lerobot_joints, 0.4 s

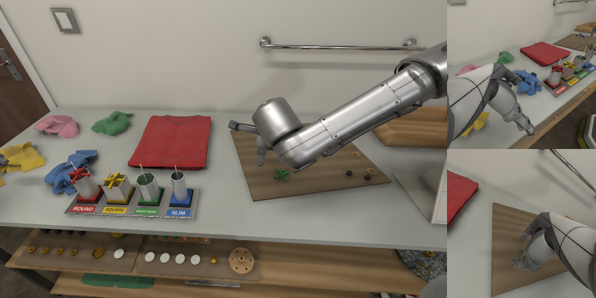R joints 103 71 -116 141 48 -81 137, 562 -257 120, 9 2 -100, 80 -60 6, 30, tips 13 19 134, 16 83 135, 7 47 80, -11 44 71. L joints 42 64 -7 70 103 -92 -14, 640 490 146, -26 -43 -87, -85 53 0, 104, tips 9 10 133, 25 -112 135, 7 -113 135, -11 -113 131. Torso joints 628. Base. Head -15 40. Camera 138 -21 537, 74 -20 -64, -26 -97 0
{"right_j1.pos": 102.5, "right_j2.pos": 71.2, "right_j3.pos": -116.0, "right_j4.pos": 140.8, "right_j5.pos": 47.6, "right_j6.pos": -80.7, "right_j7.pos": 137.5, "right_grip.pos": 29, "right_thumb_x.pos": 13.4, "right_thumb_y.pos": 19.0, "right_thumb_z.pos": 134.3, "right_index_x.pos": 16.2, "right_index_y.pos": 82.7, "right_index_z.pos": 135.5, "right_middle_x.pos": 6.6, "right_middle_y.pos": 47.4, "right_middle_z.pos": 80.1, "right_ring_x.pos": -10.7, "right_ring_y.pos": 43.6, "right_ring_z.pos": 70.8, "left_j1.pos": 41.7, "left_j2.pos": 63.9, "left_j3.pos": -7.1, "left_j4.pos": 70.3, "left_j5.pos": 103.4, "left_j6.pos": -92.4, "left_j7.pos": -14.3, "left_grip.pos": 100, "left_thumb_x.pos": 8.8, "left_thumb_y.pos": 9.9, "left_thumb_z.pos": 133.1, "left_index_x.pos": 24.9, "left_index_y.pos": -112.5, "left_index_z.pos": 134.8, "left_middle_x.pos": 6.5, "left_middle_y.pos": -112.6, "left_middle_z.pos": 135.3, "left_ring_x.pos": -11.4, "left_ring_y.pos": -113.2, "left_ring_z.pos": 131.3, "t1.pos": 628.3, "forward.pos": 0.0, "left.pos": 0.0, "turn_left.pos": 0.0, "pan.pos": -14.9, "tilt.pos": 39.8}

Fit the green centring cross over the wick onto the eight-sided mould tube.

{"right_j1.pos": 96.6, "right_j2.pos": 77.8, "right_j3.pos": -120.4, "right_j4.pos": 138.9, "right_j5.pos": 40.5, "right_j6.pos": -79.6, "right_j7.pos": 139.4, "right_grip.pos": 29, "right_thumb_x.pos": 13.2, "right_thumb_y.pos": 19.1, "right_thumb_z.pos": 134.3, "right_index_x.pos": 16.3, "right_index_y.pos": 82.2, "right_index_z.pos": 135.4, "right_middle_x.pos": 6.5, "right_middle_y.pos": 46.9, "right_middle_z.pos": 79.5, "right_ring_x.pos": -10.7, "right_ring_y.pos": 43.9, "right_ring_z.pos": 70.7, "left_j1.pos": 41.7, "left_j2.pos": 63.9, "left_j3.pos": -7.2, "left_j4.pos": 70.1, "left_j5.pos": 103.4, "left_j6.pos": -92.4, "left_j7.pos": -14.4, "left_grip.pos": 100, "left_thumb_x.pos": 8.8, "left_thumb_y.pos": 9.9, "left_thumb_z.pos": 133.1, "left_index_x.pos": 24.9, "left_index_y.pos": -112.5, "left_index_z.pos": 134.8, "left_middle_x.pos": 6.5, "left_middle_y.pos": -112.6, "left_middle_z.pos": 135.3, "left_ring_x.pos": -11.4, "left_ring_y.pos": -113.2, "left_ring_z.pos": 131.3, "t1.pos": 628.9, "forward.pos": -0.1, "left.pos": -0.1, "turn_left.pos": 0.0, "pan.pos": -14.9, "tilt.pos": 39.8}
